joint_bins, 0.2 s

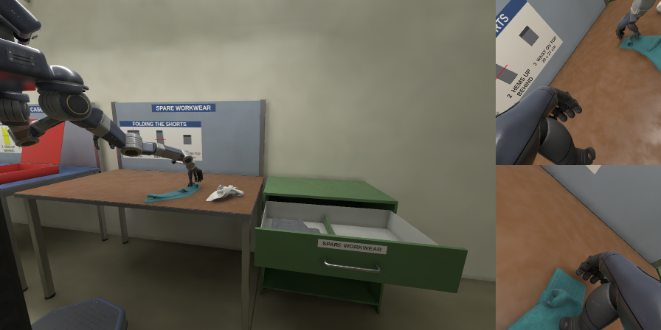R joints -7 60 68 24 -27 -38 -49, 729 -218 839, 7 2 -100, 97 22 7, 71, tips 15 4 124, 21 90 126, 4 90 126, -12 90 122, -27 92 108. L joints 62 67 -71 126 57 -89 37, 425 183 1092, 0 0 -100, -96 26 0, 58, tips 15 -10 124, 21 -83 125, 4 -83 125, -13 -83 122, -28 -86 110. Torso joints 659. Base. Camera -301 -1017 1199, 92 35 -18, 36 -93 1

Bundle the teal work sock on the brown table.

127 128 129 130 131 128 125 188 128 128 128 128 128 128 128 128 128 128 128 128 128 128 128 128 128 128 128 128 128 128 154 128 128 128 128 128 128 128 128 128 128 128 128 128 128 128 128 128 128 128
